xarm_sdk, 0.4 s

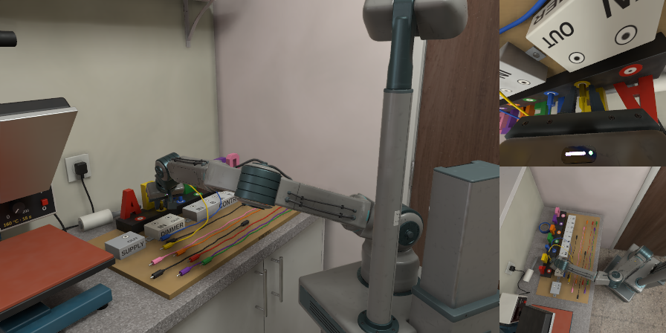R 595 508 75, 64 6 -77, -10 100 0, 22. Base. Camera -652 690 568, 89 -36 -29, -38 -92 -2
arm.set_servo_cartesian([595.5, 508.3, 74.5, -179.8, 39.9, -174.3])
arm.set_gripper_position(173)
base.move(0.0, 0.0, 0.0)

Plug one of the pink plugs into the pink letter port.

arm.set_servo_cartesian([590.6, 507.8, 81.2, -179.7, 40.0, -174.3])
arm.set_gripper_position(212)
base.move(0.1, 0.0, 0.0)
